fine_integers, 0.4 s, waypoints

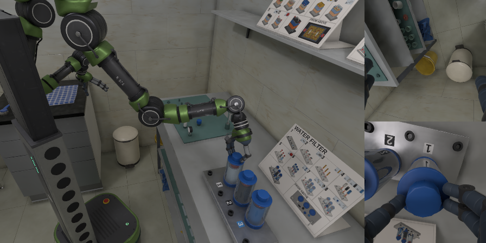R 447 -680 208, 0 1 -100, 25 97 1, 46, tips 0 -33 145, 12 30 146, -12 30 146. L 301 255 236, 40 -17 -90, -51 78 -37, 126, tips 0 75 145, 12 -74 147, -12 -74 147. Base. Camera -281 -987 883, 62 55 -56, 68 -73 4
44683,-68016,20815,-3961,-31105,-126,4595,0,-3273,14506,1151,3038,14625,-1152,3026,14593,30085,25463,23646,-8519,26324,-4144,12610,0,7518,14543,1152,-7407,14654,-1152,-7406,14654,0,0,0

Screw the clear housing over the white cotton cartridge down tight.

44624,-68122,20926,6769,-30684,71,4769,0,-3331,14506,1152,3177,14625,-1152,3140,14593,30100,25437,23647,-8514,26314,-4151,12610,0,7519,14542,1152,-7410,14652,-1152,-7410,14652,2,3,0
